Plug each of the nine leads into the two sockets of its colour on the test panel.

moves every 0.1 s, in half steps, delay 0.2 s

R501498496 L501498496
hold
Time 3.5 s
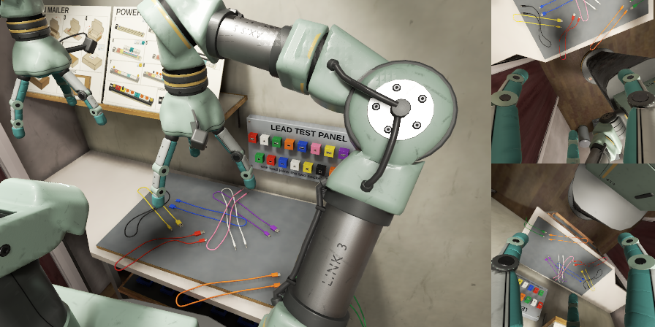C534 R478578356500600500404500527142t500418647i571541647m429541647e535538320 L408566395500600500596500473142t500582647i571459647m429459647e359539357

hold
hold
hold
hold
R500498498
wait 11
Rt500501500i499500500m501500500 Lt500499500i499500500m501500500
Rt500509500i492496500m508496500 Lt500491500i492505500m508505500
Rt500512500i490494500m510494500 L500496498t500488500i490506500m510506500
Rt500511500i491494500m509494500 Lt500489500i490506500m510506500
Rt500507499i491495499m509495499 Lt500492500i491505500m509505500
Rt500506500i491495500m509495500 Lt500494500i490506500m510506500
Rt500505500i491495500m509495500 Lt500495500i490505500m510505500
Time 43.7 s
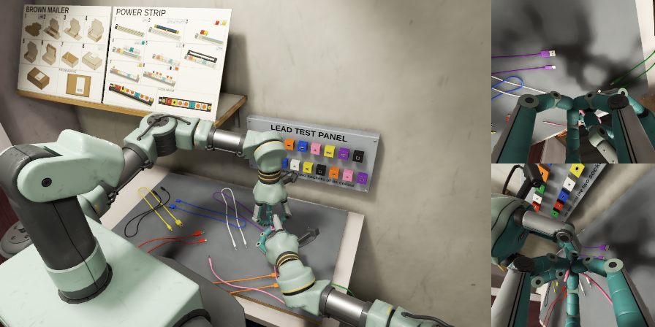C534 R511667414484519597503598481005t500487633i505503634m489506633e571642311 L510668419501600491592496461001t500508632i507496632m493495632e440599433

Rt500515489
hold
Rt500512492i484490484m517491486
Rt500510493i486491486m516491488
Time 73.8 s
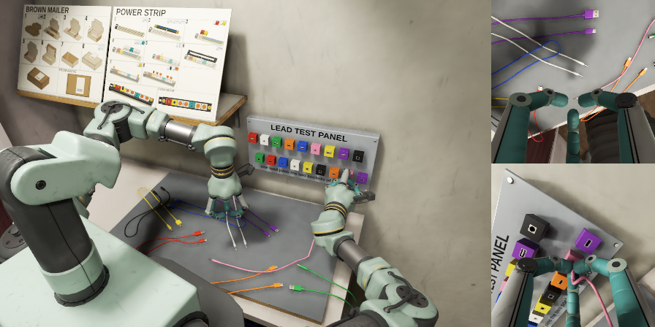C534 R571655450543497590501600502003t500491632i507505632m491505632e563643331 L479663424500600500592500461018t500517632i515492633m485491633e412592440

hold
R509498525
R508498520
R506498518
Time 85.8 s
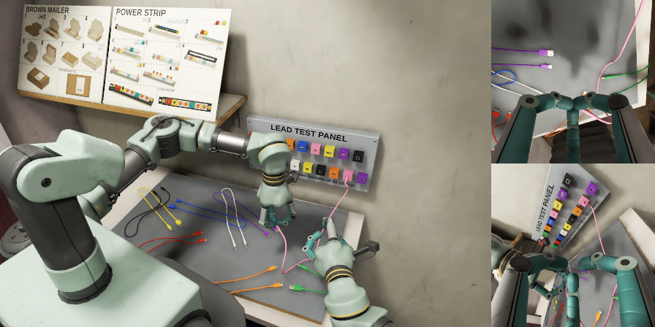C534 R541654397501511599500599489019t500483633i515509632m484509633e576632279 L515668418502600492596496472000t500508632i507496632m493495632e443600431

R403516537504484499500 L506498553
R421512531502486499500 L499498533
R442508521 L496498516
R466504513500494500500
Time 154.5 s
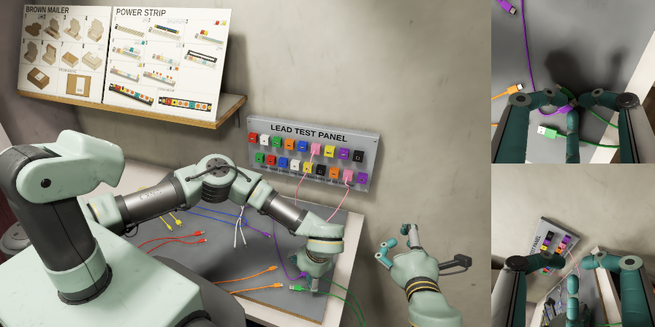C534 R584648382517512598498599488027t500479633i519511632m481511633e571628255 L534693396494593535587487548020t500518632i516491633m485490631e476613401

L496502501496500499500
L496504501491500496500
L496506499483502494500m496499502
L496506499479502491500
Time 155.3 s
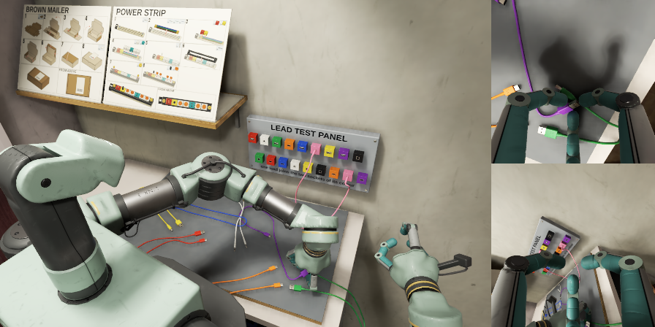C534 R584648382517512598498599488027t500479633i519511632m481511633e571628255 L533694396498597525586489549022t500518632i516492632m482490632e472615406

Li501499502
L498502500t500496501i497501502m503502501
hold
Lt500496500m504502500
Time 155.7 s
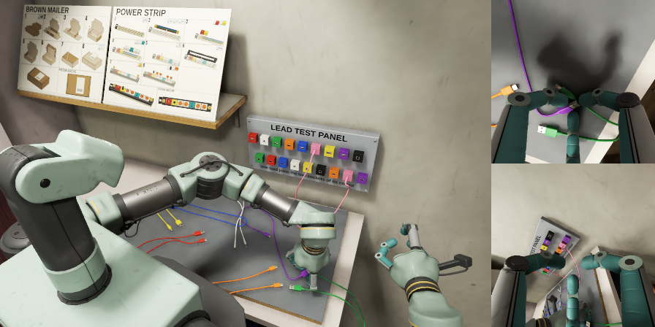C534 R584648382517512598498599488027t500479633i519511632m481511633e570628255 L534694396499597522586490549023t500518632i516492631m481489632e471615408

Li501498502m505503500
Li499500500m503502498
Lt500498498i497501499m504502497
hold
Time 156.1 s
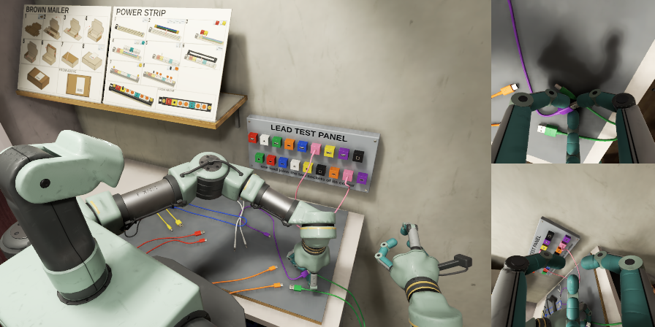C534 R584648382517512598498599488027t500479633i519511632m481511633e570628255 L534694396499598522586490550016t500515633i513493631m484491633e471616408

Lt500497498i496501499m505503497
hold
Li496501500
hold
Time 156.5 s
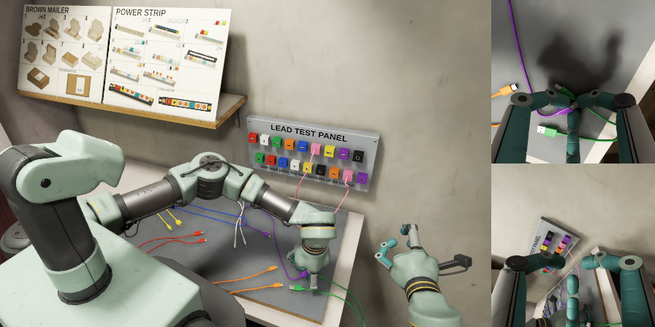C534 R584648382517512598498599488027t500479633i519511632m481511633e571628255 L534694396499598522586490550015t500514632i513494630m484491632e471616408

hold
hold
hold
hold
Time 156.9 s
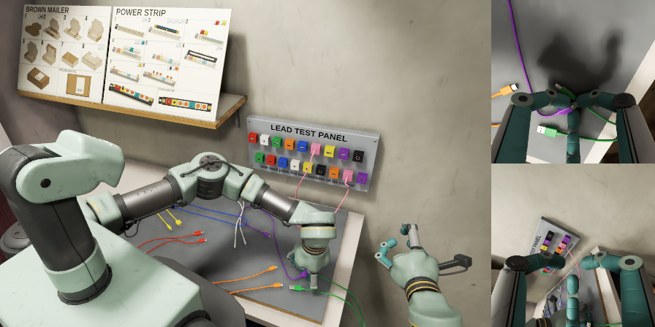C534 R584648382517512598498599488027t500479633i519511632m481511633e571628255 L534694396499598522586490550015t500514632i513494630m484491632e471616408

hold
hold
hold
L496502499
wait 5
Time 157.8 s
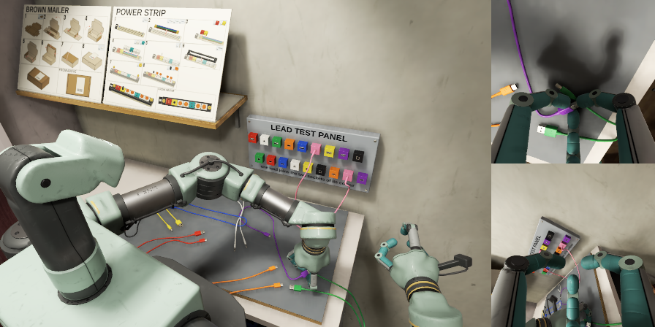C534 R584648382517512598498599488027t500479633i519511632m481511633e570628255 L534694396499598522586490549015t500514632i513494630m484492632e471616408

hold
hold
hold
hold
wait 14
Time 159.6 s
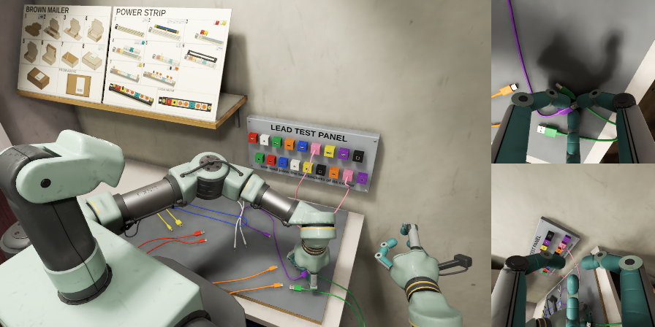C534 R584648382517512598498599488027t500479633i519511632m481511633e571628255 L534694396499598522586490549015t500514632i513494630m484491632e471616408

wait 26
L496498499
L496494499
L496486501
L493474503
L486460507498494500500
R494496501 L476450513494484499500t500499500i498501499m503500499
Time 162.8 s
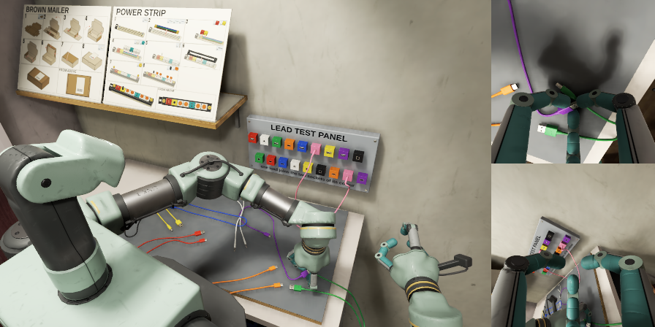C534 R584648382517512598498599488027t500479633i519511632m481511633e570628255 L534694396499598522586490549014t500514632i513494631m485492632e471615408

R483498504500498500500 L462444522490468498500
R465502508 L450442531486454497500
R434510518501494502500 L440442537482442496500i498500499e443490561
R406514525503492505500 L438444539481436494500m502501498e434496565
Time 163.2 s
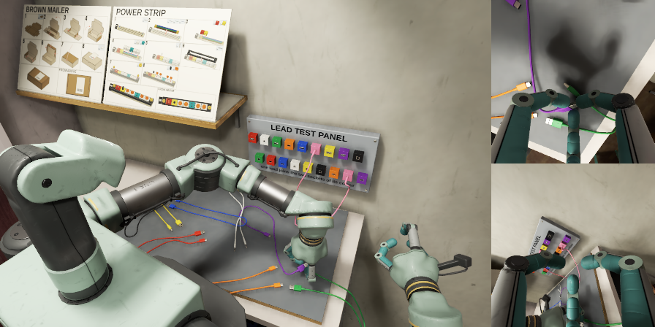C534 R583648382517512598498599488027t500479633i519511632m481511633e571628255 L531687397498598519583491556014t500513632i513494632m485492632e469611411

R382520532503490507500 L435450540479432491500e423500566
R371520536502490509500 L432456544482432490500e417504565
R364522536502488509500 L430464545482432488500
R364522538502488509500 L429470549485432486500m502500499
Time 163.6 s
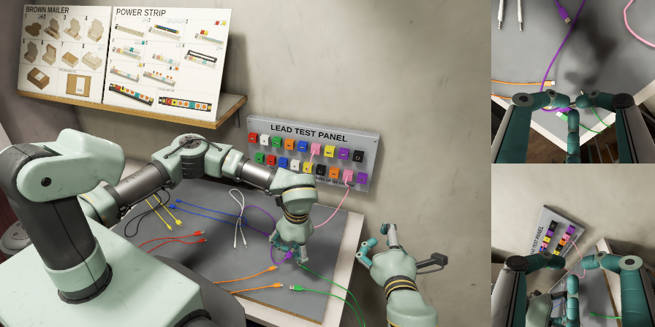C534 R571650385513512598496599489027t500479633i519511632m481511633e571633258 L522679403497600509560495580014t500513632i513494632m485492632e458609422

R364522538504488509500 L429474551485430484500m503501499
R364520538504488507500 L430478556485430484500
R364522536503488507500 L438484564487436485500
R364522536503488507500 L451488571491444486500
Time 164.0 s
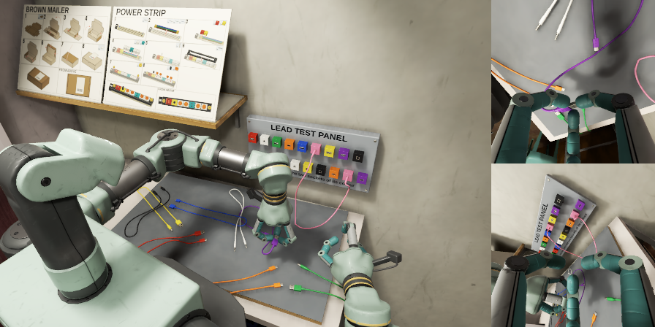C534 R553653391507511599492599490027t500479633i519511632m481511633e571643267 L513674409502600501530499595014t500513632i513494632m485492632e443611432

R364522536502488509500 L469494565494460488500
R364522536502488509500 L482496551497474493500
R368520537502488509500 L491498531
R375520535503488507500 L496498516
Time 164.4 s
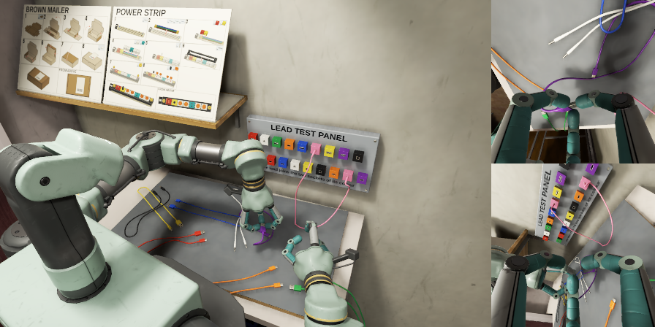C534 R531657397501509600489599491027t500479633i519511632m481511633e567656280 L504672420511599496496504600014t500513632i513494632m485492632e428615439

R397516528503490507500 Lt500499499
R424512519
R455506510501496502500
hold
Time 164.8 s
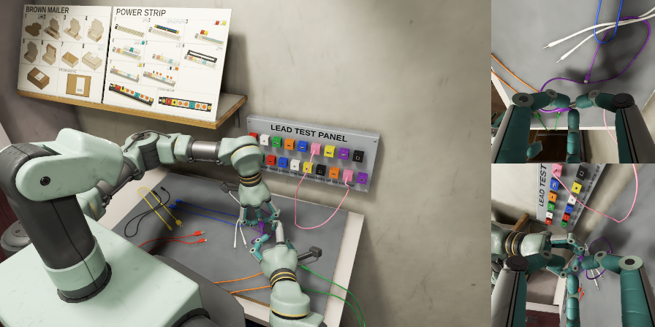C534 R508661403493508599484598491027t500479633i519511632m481511633e559669293 L502672425513599496488505599014t500513632i513494632m485492632e425615439

hold
hold
hold
hold
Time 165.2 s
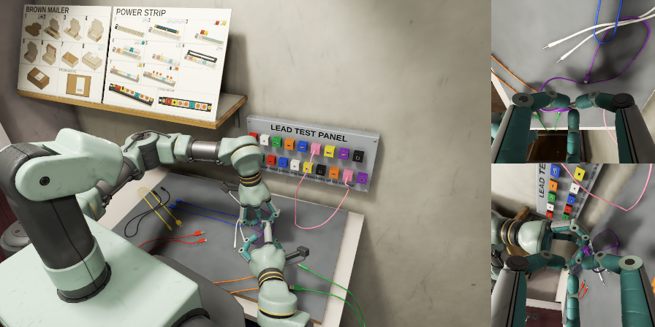C534 R503662405491507599484598491027t500479633i519511632m481511633e556672297 L502672425513599496488505599013t500513632i513493632m485492632e425615439

hold
hold
R500496500
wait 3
R499506512506502501500
R502514527514502503500 Li498501499
R502528546521504507500
R503534558525504508500
